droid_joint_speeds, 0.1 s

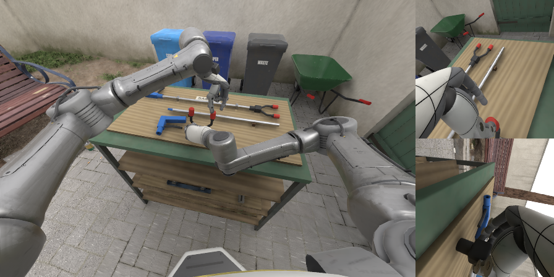R joints 61 44 -87 125 -10 -67 25, 610 -28 917, 84 -21 -50, 27 96 4, 33, tips 14 22 134, 26 72 136, 6 71 135, -11 47 60. L joints 80 25 -53 96 77 -83 31, 611 -105 1029, -21 9 -97, -57 80 20, 20, tips 14 -25 133, 16 -76 135, 7 -47 80, -11 -43 71. Torso joints 673. Base. Camera 133 -11 1372, 68 -8 -73, -12 -99 0

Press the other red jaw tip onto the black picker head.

[0.00, 0.00, 0.00, 0.00, 0.00, 0.00, 0.00, 0.82, 0.000, 0.000, 0.000, 0.000, 0.000, 0.000, 0.000, 0.000, 0.000, 0.000, 0.000, 0.000, 0.03, 0.00, 0.02, -0.02, 0.03, -0.02, -0.01, 0.96, 0.000, 0.000, 0.000, 0.000, 0.000, 0.000, 0.000, 0.000, 0.000, 0.000, 0.000, 0.000, -0.001, 0.000, 0.000, 0.00]
